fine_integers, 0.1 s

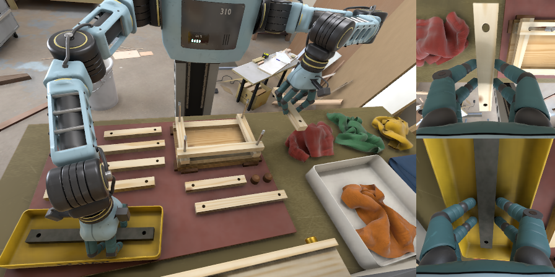R 638 -299 33, 8 -1 -100, -99 12 -8, 31, tips 18 -23 131, 19 24 131, -19 23 131, -19 -23 131. L 377 215 181, 0 0 -100, 2 -100 0, 20, tips 19 18 131, 19 -19 131, -19 -19 131, -19 18 130. Base. Camera 790 -162 551, -62 20 -76, 17 98 12
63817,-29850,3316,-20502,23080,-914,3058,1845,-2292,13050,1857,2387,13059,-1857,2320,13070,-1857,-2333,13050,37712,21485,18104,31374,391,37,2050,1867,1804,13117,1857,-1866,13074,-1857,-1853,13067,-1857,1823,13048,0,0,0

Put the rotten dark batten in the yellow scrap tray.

63535,-30051,5427,-20495,23070,-932,3158,1845,-2392,13050,1857,2423,13015,-1857,2449,13119,-1857,-2345,13044,37727,21479,18115,31377,391,34,540,1865,408,12603,1857,197,12187,-1857,136,12270,-1857,-119,12244,8,-5,0
